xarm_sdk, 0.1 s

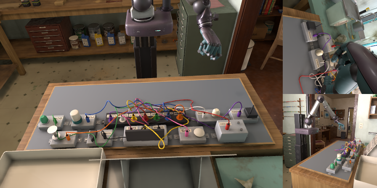R 486 296 1142, 20 -27 -94, 80 59 0, 21, tips 16 22 106, 17 72 107, 7 44 74, -10 41 66, -22 39 60. Base. Camera 1318 32 1708, -73 -5 -68, 0 100 -6
arm.set_servo_cartesian([486.4, 295.8, 1142.3, 179.9, 20.0, 126.4])
arm.set_gripper_position(185)
arm.move_thumb(16.3, 22.1, 106.4)
arm.move_index(16.6, 72.5, 107.5)
arm.move_middle(6.6, 43.6, 74.2)
arm.move_ring(-9.7, 40.5, 66.1)
arm.move_little(-21.5, 39.2, 60.2)
base.move(0.0, 0.0, 0.0)

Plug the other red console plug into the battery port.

finish()
